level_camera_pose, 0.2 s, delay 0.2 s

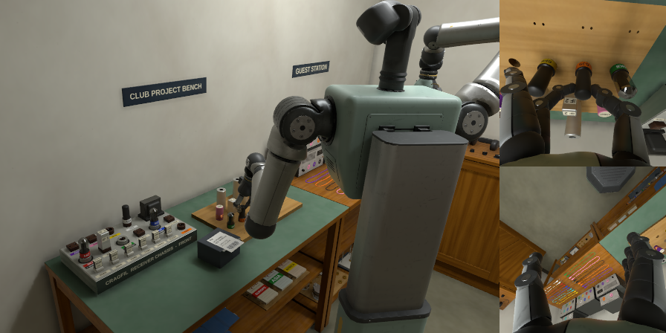R 654 344 1365, 0 100 0, -99 0 -14, 126, tips 0 -75 145, 23 74 147, 0 74 147, -23 74 147. L -1 762 1374, -19 97 17, -66 0 -75, 18, tips 0 20 143, 23 -93 137, 0 -17 145, -23 -97 134. Base. Camera 845, 1 38 92, 100 -4 0
R663586591500600500401500486126t500500500i500500500m500500500r500500500 L500690593481597517434500425018t500500500i500500500m500500500r500500500 B500500500

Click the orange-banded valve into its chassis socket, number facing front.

R664586591500600500401500486126 L500687593481597518434500425003t500465479i500504503m500549462r500509506
